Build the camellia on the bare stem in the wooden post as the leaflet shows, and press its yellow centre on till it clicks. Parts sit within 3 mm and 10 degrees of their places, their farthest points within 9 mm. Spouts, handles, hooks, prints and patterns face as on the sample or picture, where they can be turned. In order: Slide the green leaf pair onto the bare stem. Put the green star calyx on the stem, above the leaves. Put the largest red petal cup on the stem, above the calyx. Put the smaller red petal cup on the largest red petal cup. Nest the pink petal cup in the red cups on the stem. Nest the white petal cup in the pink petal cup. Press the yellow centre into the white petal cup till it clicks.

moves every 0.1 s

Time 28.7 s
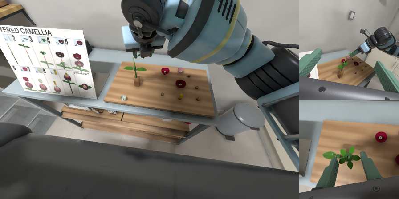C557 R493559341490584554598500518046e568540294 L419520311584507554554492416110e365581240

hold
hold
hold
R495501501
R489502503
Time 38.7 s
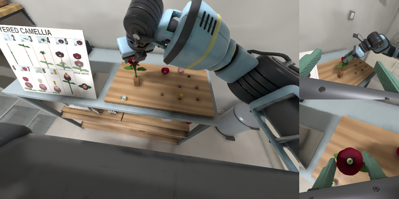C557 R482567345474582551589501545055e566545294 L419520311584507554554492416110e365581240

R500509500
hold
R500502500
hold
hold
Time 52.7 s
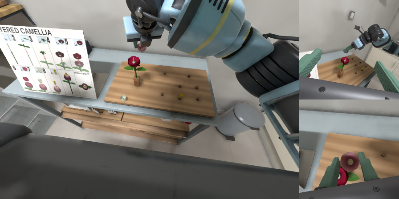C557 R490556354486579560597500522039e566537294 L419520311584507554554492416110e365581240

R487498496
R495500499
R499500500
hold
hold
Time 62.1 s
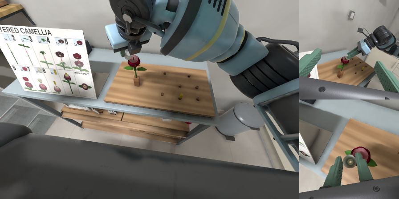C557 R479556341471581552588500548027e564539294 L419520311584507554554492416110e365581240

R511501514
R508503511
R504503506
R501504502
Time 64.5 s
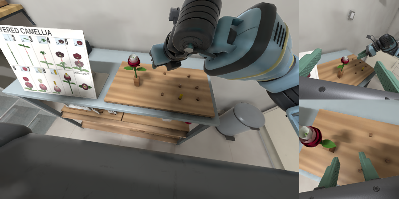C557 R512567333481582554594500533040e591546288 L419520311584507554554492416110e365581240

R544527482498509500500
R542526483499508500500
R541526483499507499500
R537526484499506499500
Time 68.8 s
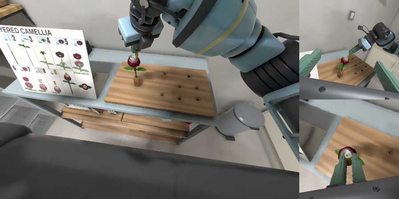C557 R486554342473583548587500550012e569537294 L419520311584507554554492416110e365581240

R495502503
R493501505
R492501506
R493502505
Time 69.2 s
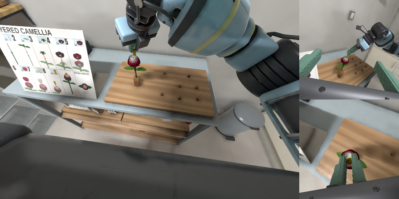C557 R483555344473583548587500550012e566537294 L419520311584507554554492416110e365581240

R495503503
R498504502
R499506501
R500508500
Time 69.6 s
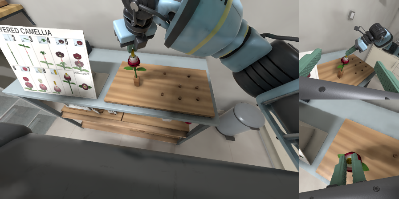C557 R482556345473583548587500550012e565538294 L419520311584507554554492416110e365581240

R500508500
R500507500
R500505500
R501505500
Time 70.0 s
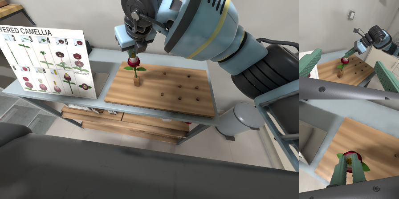C557 R482559345473583548587500550012e565540294 L419520311584507554554492416110e365581240

R500506500
R500509501499499500500
R500511501
R500512501
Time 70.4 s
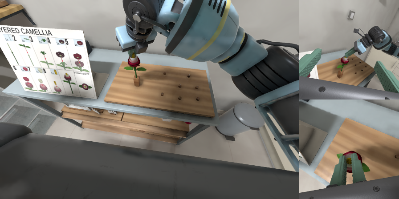C557 R482559346471582549586500550012e566540294 L419520311584507554554492416110e365581240

R500513501
hold
hold
R500516501
R499517501
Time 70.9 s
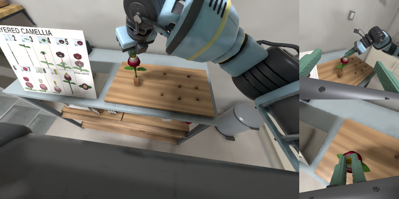C557 R482560346471582550586500551012e566541295 L419520311584507554554492416110e365581240

R500519501
R500520501
hold
hold
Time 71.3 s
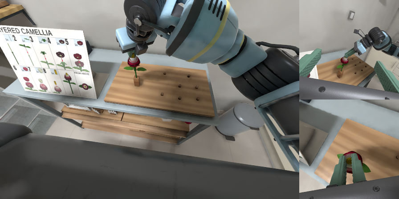C557 R482560346470581550586500551012e566541295 L419520311584507554554493416110e365581240

hold
R501520502
R501522502
R500522502
R500522501
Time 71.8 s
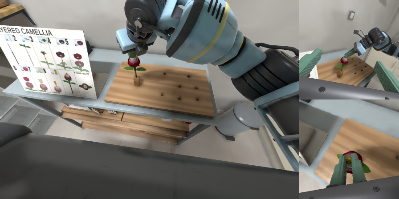C557 R481561346470581550586500551012e566542295 L419520311584507554554493416110e365581241

hold
R501522502
hold
hold
R501515501
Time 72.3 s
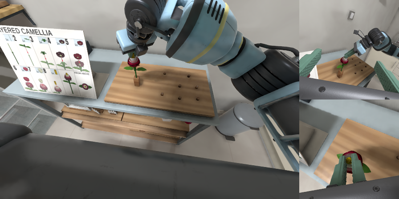C557 R482561346470581550586500551012e566542295 L419520311584507554554493416110e365581241

R501510501
R500505501
R500502500
R500501500
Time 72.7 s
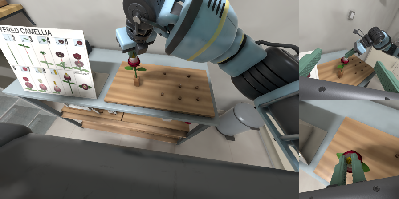C557 R482561345472583548586500550012e566541294 L419520311584507554554492416110e365581240

hold
hold
R500501500500500500510
R500499500499500500500
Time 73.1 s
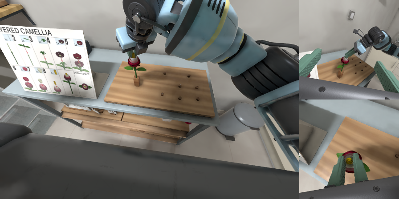C557 R482560345472583548586500550022e566540294 L419520311584507554554492416110e365581240

R500496500497500498500
R500493500494500496500
R499492500490500494500
R499493500486500492500
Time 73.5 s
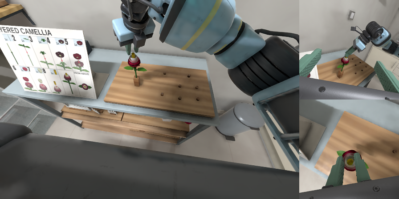C557 R482558345478590537586500550022e561536294 L419520311584507554554492416110e365581240

R500494500485500491500
R501494499485500492500
R501495497486500492500
R502497496490500494500
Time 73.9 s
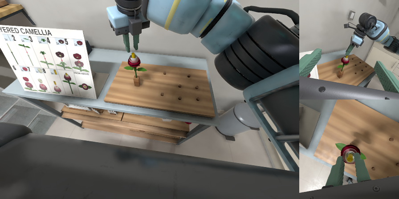C557 R482555344490598517586500551022e547528293 L419520311584507554554492416110e365581240

R501499497495500497500
hold
hold
hold
R501501500500500500478
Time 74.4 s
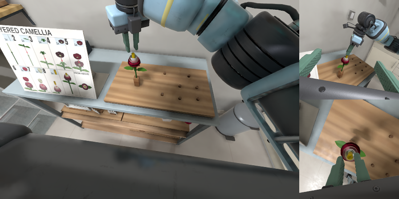C557 R482555344491599514586500550022e545527292 L419520311584507554554492416110e365581240

R501502500e504497500
R501504499e504496501
R501505499e505497501
R501506500e503500501
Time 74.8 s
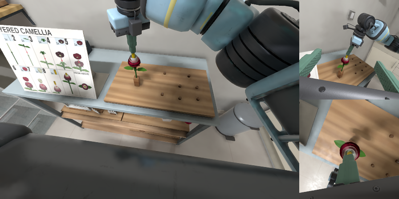C557 R483557344491599514586500551000e547526292 L419520311584507554554492416110e365581240

R500505500e501502501
R500506500e501504501
R500506500
R500507500
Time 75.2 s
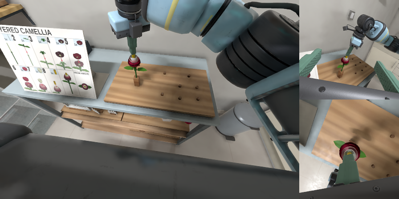C557 R483558344491599514586501550000e547526293 L419520311584507554554492416110e365581240

R500510501
R500512501
R500515501
R500517501
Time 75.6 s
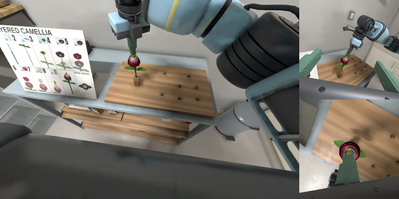C557 R483559344490598515586501550000e548527293 L419520311584507554554493416110e365581241

R500519502
R500520502
R501521502
hold
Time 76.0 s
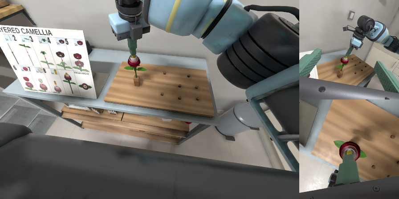C557 R483559344490598516586500550000e548527294 L419520311584507554554493416110e365581241

R500521503
hold
R500521502
hold
R500522502
R500523502
R500524502
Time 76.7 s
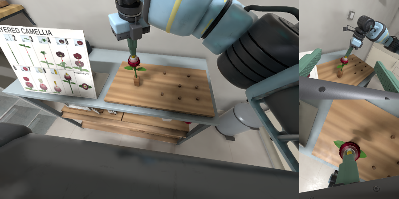C557 R483559344490598516586500551000e548527294 L419520311584507554554493416110e365581241

R501525502
hold
R500525503
R500525503
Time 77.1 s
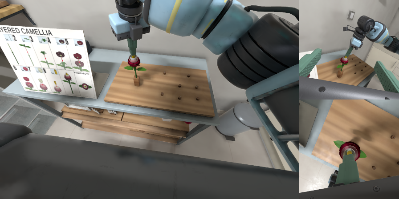C557 R483559344490598516586501551000e549527294 L419520311584507554554493416110e365581241

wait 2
R501522502
R501519502
R500514502
R500509502
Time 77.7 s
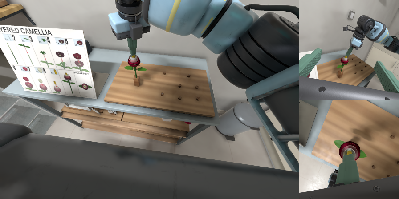C557 R483559344490598515586501550000e548527293 L419520311584507554554493416110e365581240

R500504501
R500500501
R500495501
R500490500
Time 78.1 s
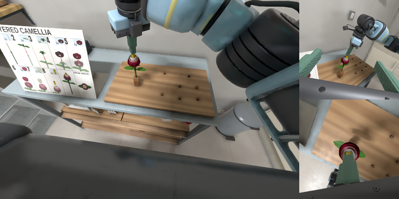C557 R483557344491599514586501550000e547526292 L419520311584507554554492416110e365581240

R500492499
hold
hold
R500501500500500500522
hold
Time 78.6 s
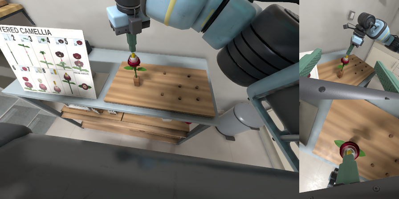C557 R483556343491599514586501551000e547525292 L419520311584507554554492416110e365581240

hold
hold
hold
R500505500
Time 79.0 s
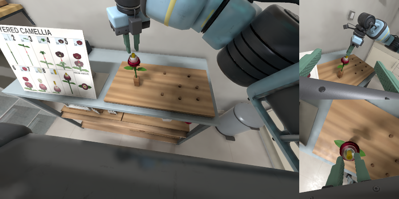C557 R483556343491599514586500550022e547525292 L419520311584507554554492416110e365581240

R499509500
R499511501
R500510500
R501507500
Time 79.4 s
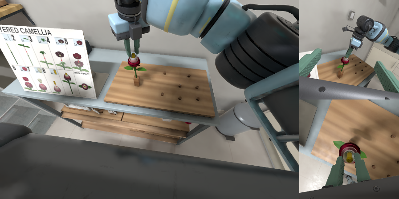C557 R483560344491599514586501550022e547527293 L419520311584507554554492416110e365581240

R500502500
hold
hold
R500500500500500500496
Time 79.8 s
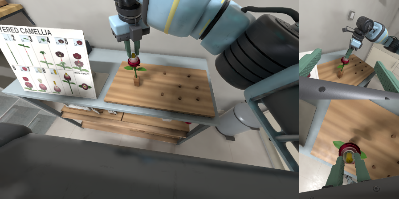C557 R483560344491599514586500550022e548527293 L419520311584507554554492416110e365581240

hold
R500500500500500500496
hold
R500500500500500500496
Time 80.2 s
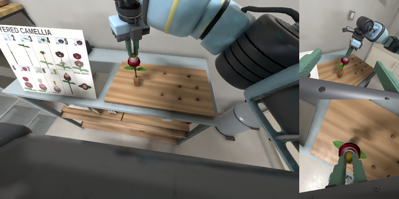C557 R483560344491599514586500550013e548527293 L419520311584507554554492416110e365581240

hold
R500500500500500500497
hold
R500500500500500500497
R500500500500500500497
R500500500500500500497
R500501500500500500497
R500500500500500500497
R500500500500500500497
R500499500500500500497
R500499500500500500497
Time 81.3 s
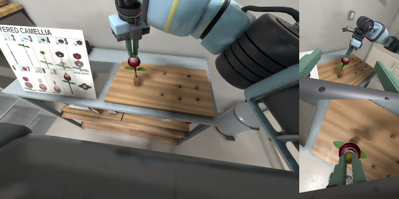C557 R483560344491599514586500550012e548527293 L419520311584507554554492416110e365581240

R500499500
hold
R500500500500500500497
R500500500500500500497
R500500500500500500497
R500499500500500500494
R500493500500500500494
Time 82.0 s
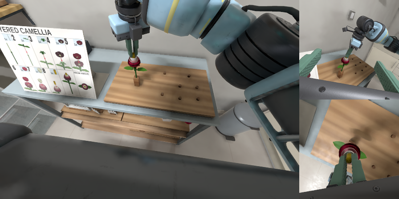C557 R483560344491599514586500550012e547527293 L419520311584507554554492416110e365581240

R500486500500500500494
R500484500
R500486500
R500492500
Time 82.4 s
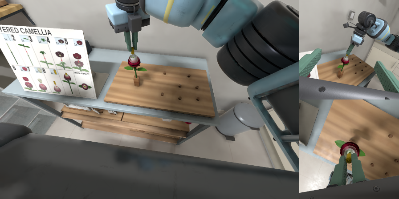C557 R483553344491599514586500550012e546523292 L419520311584507554554492416110e365581240

R500498500
R500500500
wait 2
R502500500 B500501500
R504500499 B501503500
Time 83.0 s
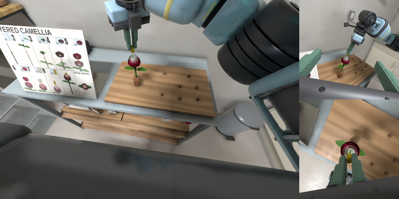C557 R483553344491599514586500550012e546523292 L419520311584507554554492416110e365581240

R505500499 B501505500
R506501499 B501507500
R508501498 B501509500
R510500497 B501511500
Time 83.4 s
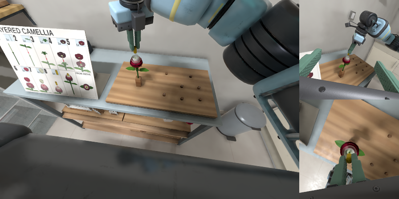C557 R486553343491599514586500550012e550524292 L419520311584507554554492416110e365581240

R512500497 B501512500
R513500497 B501513500
R514500497 B501514500
R515500497 B501515500
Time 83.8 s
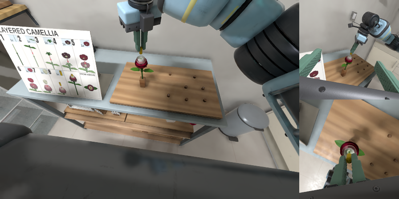C557 R492553342491599514586500550012e556525293 L419520311584507554554492416110e365581240

R515500497 B502516500
R515500496 B502516500
R514500497 B502515500
R515500496 B501514500
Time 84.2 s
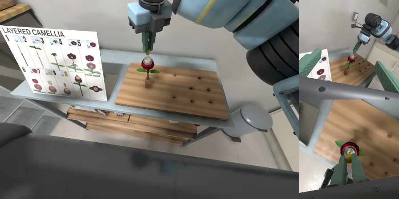C557 R498553340491599514586500550012e564526293 L419520311584507554554492416110e365581240

R514500496 B501514500
R513500497 B501513500
R511500498 B501512500
R510500498 B501510500
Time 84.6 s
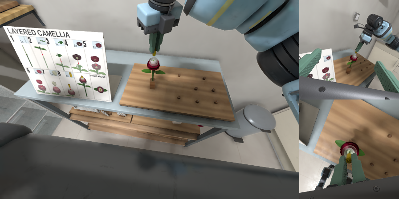C557 R504553339491599514586500550012e570527293 L419520311584507554554492416110e365581240

R508500498 B501508500
R507500499 B501507500
R505500499 B501505500
hold
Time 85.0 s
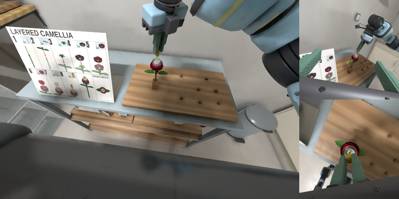C557 R507553338491599514586500550012e573527293 L419520311584507554554492416110e365581240

hold
hold
hold
R500500500
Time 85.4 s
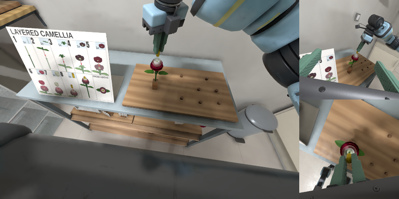C557 R507553338491599514586501550012e573527293 L419520311584507554554492416110e365581240

hold
hold
hold
R500503500497500499500
R499506500495500498500e493494501
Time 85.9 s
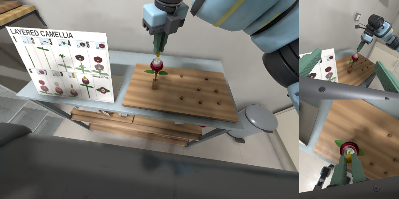C557 R507553338492599512586501550012e572527293 L419520311584507554554492416110e365581240

R499508501494500497500e492492500
R499508501494500497500e490495501
R499508500496500498500e494497501
R500508500e500499501
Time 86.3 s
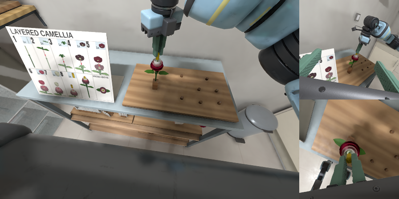C557 R507557338496600504586502550012e569525293 L419520311584507554554492416110e365581240

R500505500e501496499
R500505500e503498499
R500504500e503499499
R500505500
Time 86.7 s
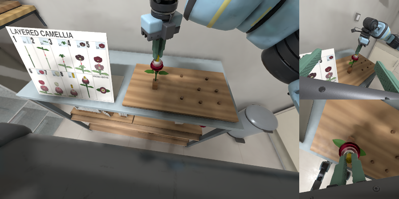C557 R507559338496600504586501550012e570524293 L419520311584507554554492416110e365581240

R500505500
R500505500
R501507500
R501509501
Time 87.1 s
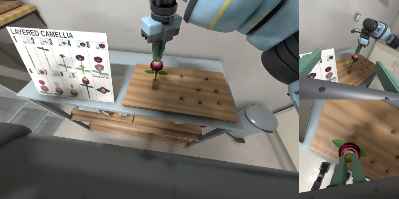C557 R507560338496600505586501550012e570525293 L419520311584507554554492416110e365581240

R500511501
R500514501
R500516501
R501517501
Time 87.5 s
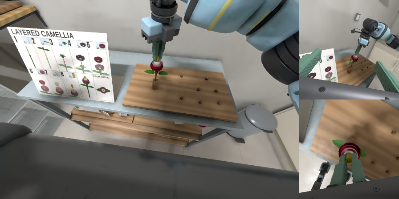C557 R507560339495600505586501550012e570525293 L419520311584507554554493416110e365581241

R501518501
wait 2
R501519501
R501520501
R501521501
R501522502
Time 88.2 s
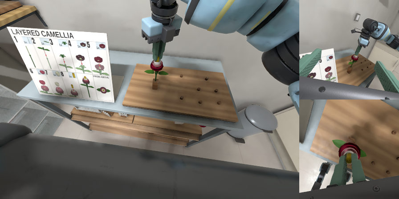C557 R507561339495600506586502550012e571525293 L419520311584507554554493416110e365581241

hold
hold
R500521501
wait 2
R501518501
R501514501
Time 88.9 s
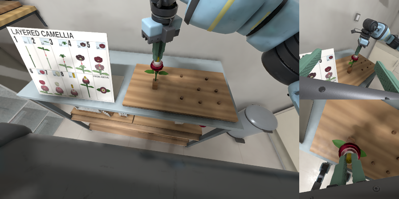C557 R507561339495600506586502550012e571525293 L419520311584507554554493416110e365581241

R500510501
R500505501
R500502501
R500500500
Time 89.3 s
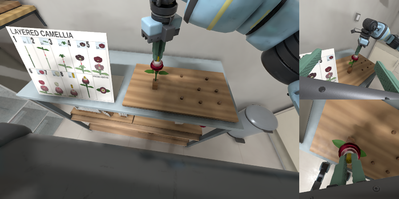C557 R507560338496600504586502550012e570525293 L419520311584507554554492416110e365581240

R500499500
R500498500
hold
hold
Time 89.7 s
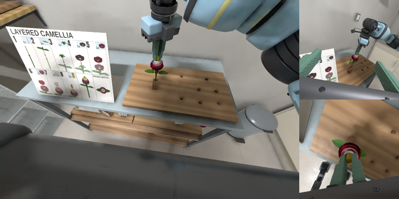C557 R507560338496600504586502550012e570524293 L419520311584507554554492416110e365581240

hold
R500500499500500500540
R500501499500500500540
R501501500500500500540
